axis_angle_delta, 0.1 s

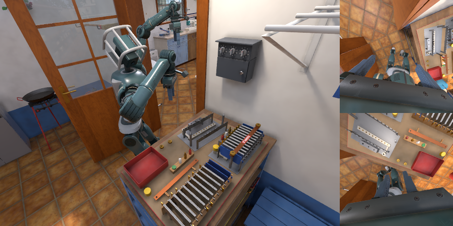R 272 -330 1266, 0 0 -100, -37 -93 -1, 36. L 396 130 1448, 0 0 -100, 0 -100 0, 110. Base. Camera 193 -1086 1683, 7 82 -57, 99 -14 -9

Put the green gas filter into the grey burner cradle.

right position: -0.1 -0.7 -0.7; rotation: -0.13 0.05 -0.99 1.0
left position: 0.0 0.1 0.0
base: 0.0 0.0 0.0
